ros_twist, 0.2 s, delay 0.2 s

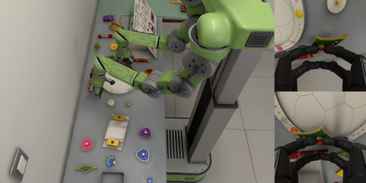R 400 -288 40, -3 -9 -100, 99 -10 -2, 10, tips 18 -13 130, 18 12 130, -18 6 128, -18 -6 128. L 548 -56 68, 23 -6 -97, 26 97 1, 10, tips 18 14 130, 18 -12 130, -18 -6 128, -18 6 128. Base. Camera 286 797 1269, 2 -58 -82, -100 -3 0

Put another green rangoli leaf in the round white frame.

right_twist: {linear: {x: 0.010, y: 0.003, z: -0.015}, angular: {x: 0.05, y: -0.03, z: 0.00}}
right_gripper: {position: 0.000}
right_thumb: {thumb_x: 0.000, thumb_y: 0.000, thumb_z: 0.000}
right_index: {index_x: 0.000, index_y: 0.000, index_z: 0.000}
right_middle: {middle_x: 0.000, middle_y: 0.000, middle_z: 0.000}
right_ring: {ring_x: 0.000, ring_y: 0.000, ring_z: 0.000}
left_twist: {linear: {x: 0.000, y: 0.000, z: 0.000}, angular: {x: 0.00, y: 0.00, z: 0.00}}
left_gripper: {position: 0.000}
left_thumb: {thumb_x: 0.000, thumb_y: 0.000, thumb_z: 0.000}
left_index: {index_x: 0.000, index_y: 0.000, index_z: 0.000}
left_middle: {middle_x: 0.000, middle_y: 0.000, middle_z: 0.000}
left_ring: {ring_x: 0.000, ring_y: 0.000, ring_z: 0.000}
cmd_vel: {linear: {x: 0.000, y: 0.000}, angular: {z: 0.00}}
